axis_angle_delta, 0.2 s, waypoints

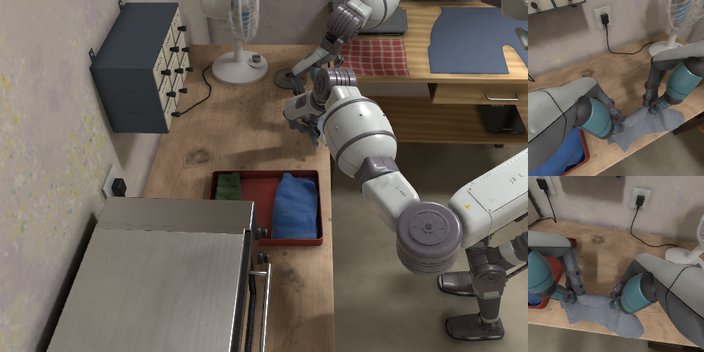R 699 -159 936, -12 39 -92, 97 -17 -20, 0, tips 20 47 154, 27 65 155, 6 61 154. L 698 -59 937, -24 -32 -92, -97 12 21, 0, tips 23 -47 154, 34 -63 155, 6 -59 154. Base. Camera 700 985 1855, 9 -67 -74, -100 -9 -4

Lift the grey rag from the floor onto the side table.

right position: -3.0 -0.3 -0.1; rotation: -0.04 0.02 -1.00 0.9; thumb: 0.4 2.7 -1.0; index: 0.1 -1.7 -0.7; middle: 0.1 -0.7 -0.3
left position: -2.9 -0.2 -0.1; rotation: -0.04 -0.43 -0.90 1.4; thumb: 0.1 -2.6 -1.0; index: -0.5 1.7 -0.7; middle: 0.0 0.5 -0.3
